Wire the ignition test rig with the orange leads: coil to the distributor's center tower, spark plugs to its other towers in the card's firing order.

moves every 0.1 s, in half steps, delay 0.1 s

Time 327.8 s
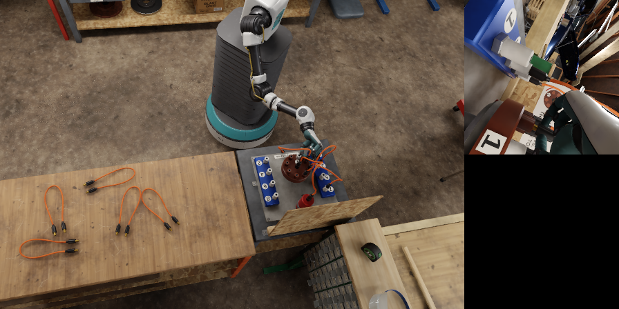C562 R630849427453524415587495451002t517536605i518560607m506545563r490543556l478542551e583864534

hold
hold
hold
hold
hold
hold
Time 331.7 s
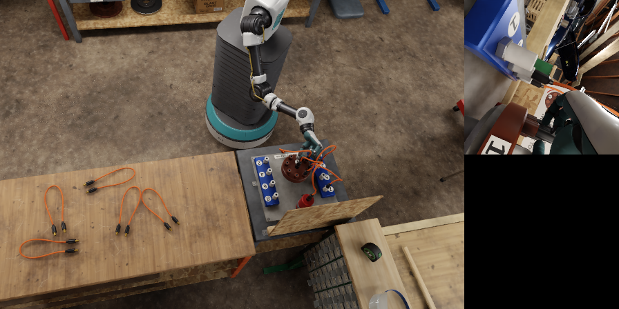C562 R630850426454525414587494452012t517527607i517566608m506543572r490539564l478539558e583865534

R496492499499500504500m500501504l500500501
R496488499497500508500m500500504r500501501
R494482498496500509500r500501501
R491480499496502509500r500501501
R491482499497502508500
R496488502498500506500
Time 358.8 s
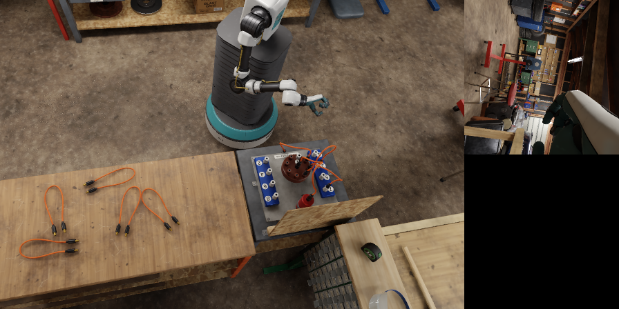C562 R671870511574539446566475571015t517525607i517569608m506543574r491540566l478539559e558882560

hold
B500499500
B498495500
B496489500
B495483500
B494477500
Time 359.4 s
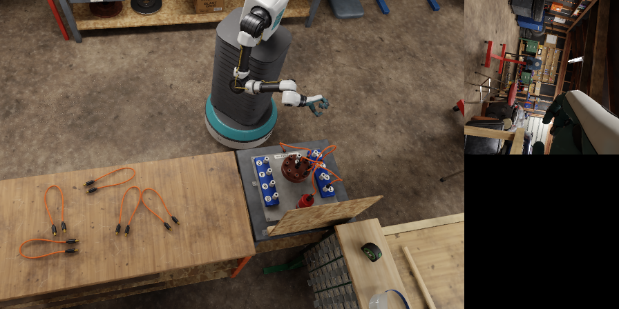C562 R669870510574539446566475571015t517525607i517569608m506543574r491540566l478539559e556882558

B492473501
B490468501
B488464501
R498496503 B488461501
B487457501
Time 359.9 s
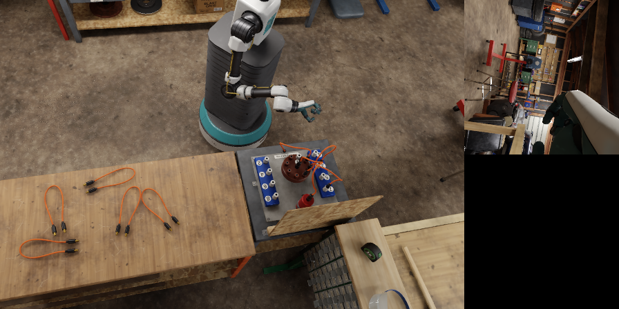C562 R657870499574539446565475571015t517525607i517569608m506543574r491540566l478539559e544882548

B486454501
B485453501
B485452501
B486452501
B486452501
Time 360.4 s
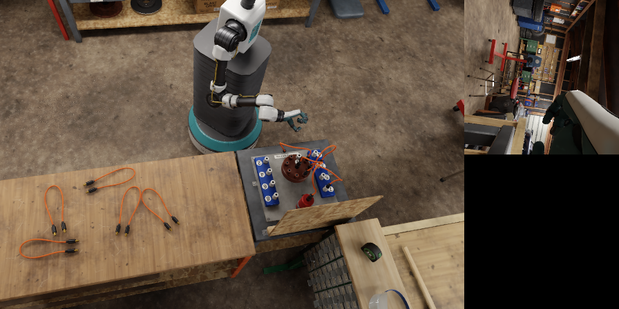C562 R637870484575539446565474571015t517525607i517569608m506543574r491540566l478539559e524882532

B486453501
B486455501
B487457501
B488460501
B489465500
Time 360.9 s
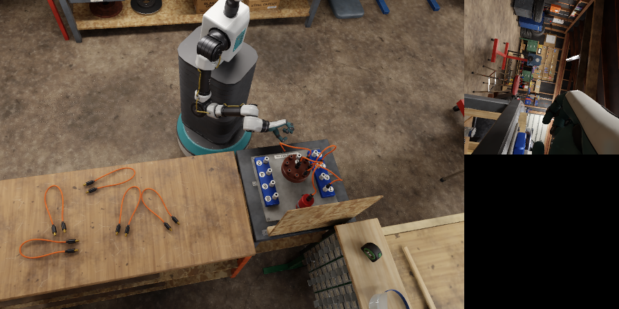C562 R617870468575539446565474572015t517525607i517569608m506543574r491540566l478539559e505882516

B490469500
B492474501
B493478501
B495484500
B497489500
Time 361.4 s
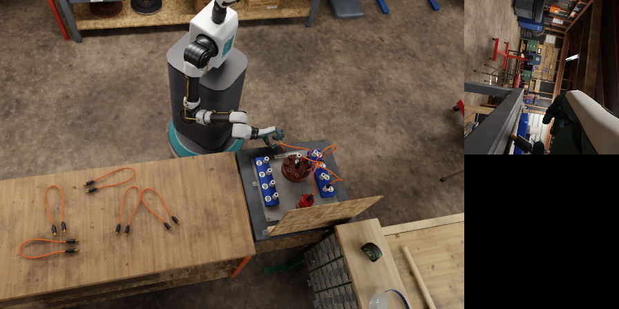C562 R605870458575539447565475572015t517525607i517569608m506543574r491540566l478539559e492882506

hold
hold
hold
hold
hold
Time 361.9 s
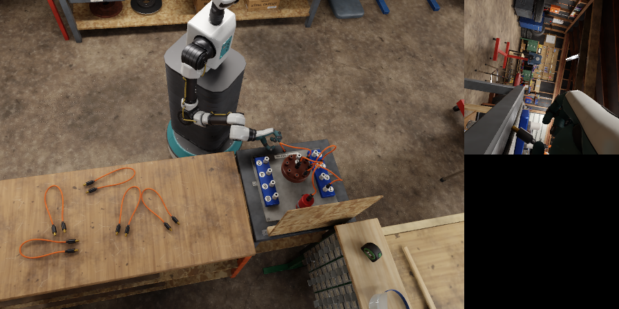C562 R603870456575539447565475572015t517525607i517569608m506543574r491540566l478539559e490882504

hold
hold
hold
R510500500503506500500
R522504494507514498500
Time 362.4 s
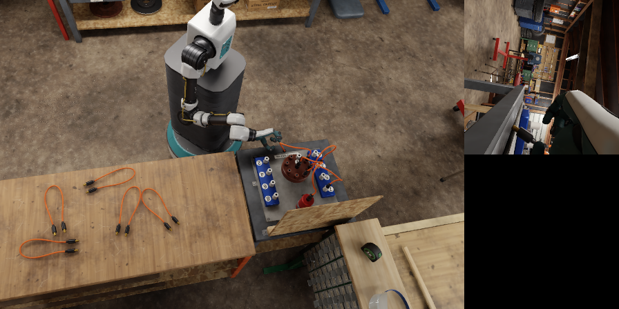C562 R603870455575539446565474572015t517525607i517569608m506543574r491540566l478539559e491882504

R533510489511522495500
R537512487511524495500
R531512488508516499500
R524508488
R518506486501502498500
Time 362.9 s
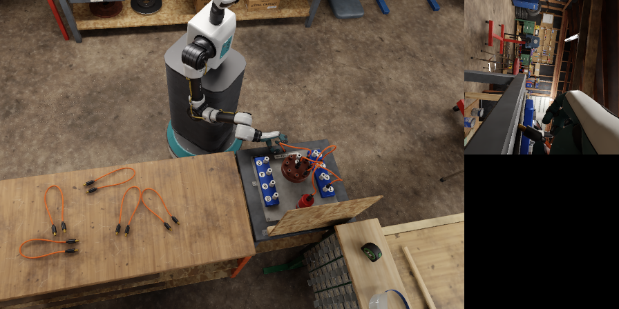C562 R610873452567542439574468559015t517525607i517569608m506543574r491540566l478539559e503884513

R515506486
R513506489
R509504494
R507498498
hold
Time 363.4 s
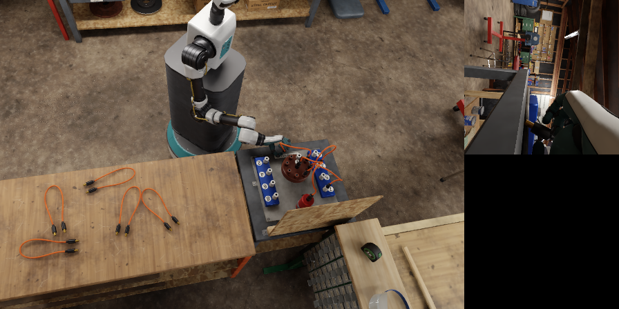C562 R614876448567542439574467558015t517525607i517569608m506543574r491540566l478539559e506884511

hold
hold
hold
R498496503t501504500i501495500
hold
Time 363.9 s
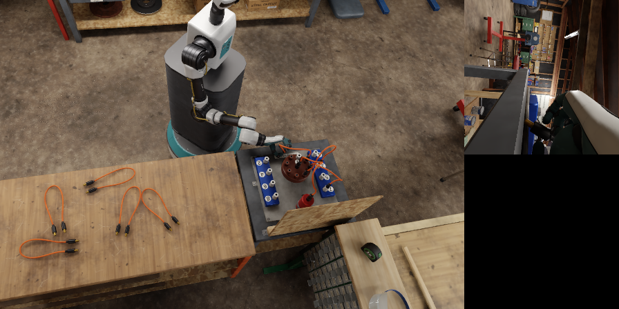C562 R614875448567542439574467558015t517526607i517568608m506543574r491540566l478539559e506884511

Rt500504500i500495500
R499496502i500495500
Rt500502500i501495500
Rt500502500i501495500
Rt500503500i501495500
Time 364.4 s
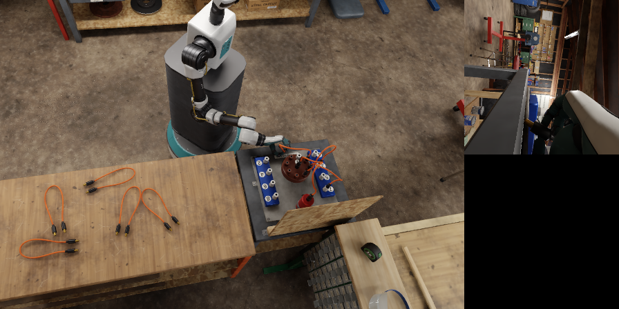C562 R614875448567542439574467558007t517530607i518561608m506543574r491540566l478539559e506884511

R500494503t501505497i501494497
R500484503t502518490i503483488m500500498r500500498l501501498
R499476502t504528481i506475479m500500497r500500497
R498480503t504530479i506474478m500500497l501500497
Rt505531478i506473478m500500497r500500497l500500498
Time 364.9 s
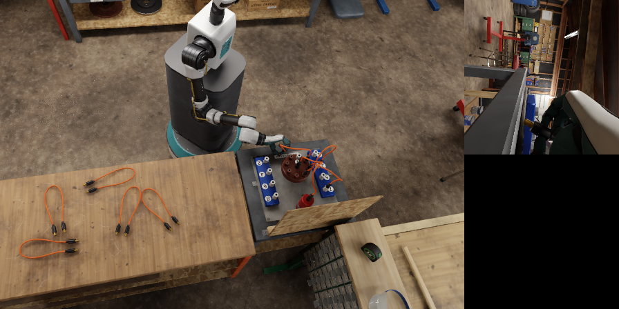C562 R614873448567542439574467558002t518533605i519557606m506544572r491540564l479540558e506884510

Rt504530479i506473479m500500497r500500497l500500498
R500496503m500500497l500500498
Ri507471478m500500497r499500497l501501498
hold
Rt506527480i507471476m500500497r500501497l500501498
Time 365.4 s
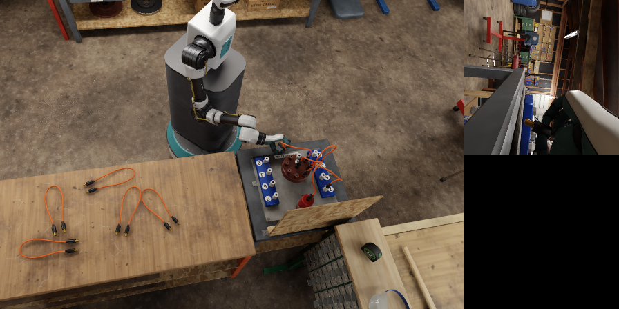C562 R614872448567542439574467558000t516536605i519559607m506544567r490540560l479540554e506884510

hold
hold
R500496503m500501498r499501499l500501498
R500500503t503518490i504480488m500501499r500501499l500500499
R499512504t501503499i501495499m500500501r500500501l500500501
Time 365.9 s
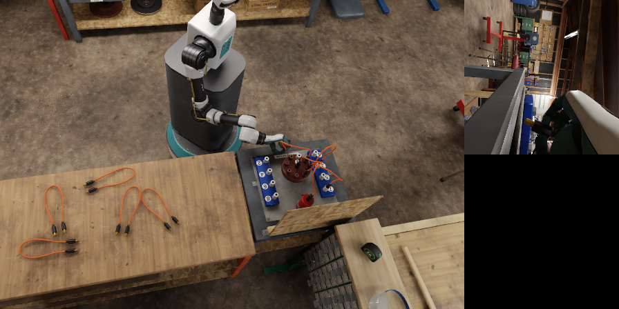C562 R614872448567542439574467558001t517536605i518559607m506544563r490541557l478541552e506884510

R499518504t500499500i500501500r500499501
Rt500497500i499503499l500500501
Rt500492499i499507498m500499502r500500501l500499501
R499496502t500490501i499508499m500499505r500500503l500500502
R498496503m500500506l500500502
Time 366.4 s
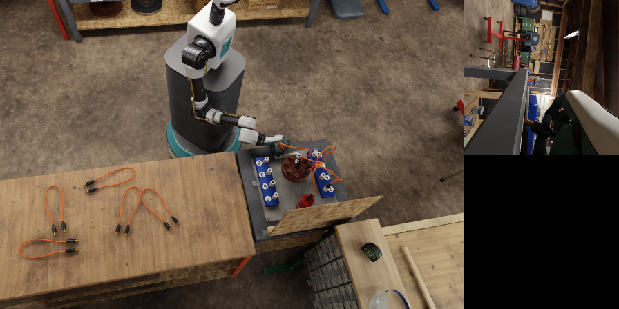C562 R614875449567542439574467558010t517529605i518565607m506543566r490541559l478540553e506884511

R492492507t500498501i500502501m500500506l501498503
R488488513m500500504r500500502l501498503
R481484519m500500503r500500502l501499503
R479484522r500500502
R483486520r500500502l500500502
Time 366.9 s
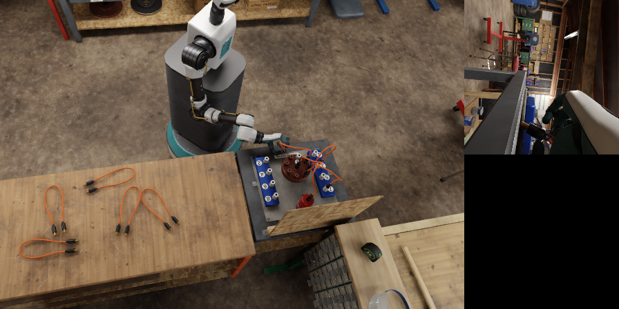C562 R610873451567542439574467558016t517525606i517569608m506543574r490540563l479539558e503885513

R489488515r500500502
R494494508r500500502
Rr500500502l500500501
hold
hold
R503498500500502500500
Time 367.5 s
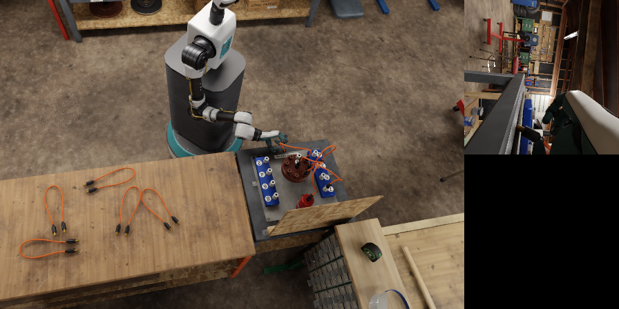C562 R609872453567542439574467558015t517526606i517569608m506543574r490540566l479539560e502885514

R507500498500504500500
R511502495500508500500
R512502494500510500500
R511504491499510502500
R511504491499510502500
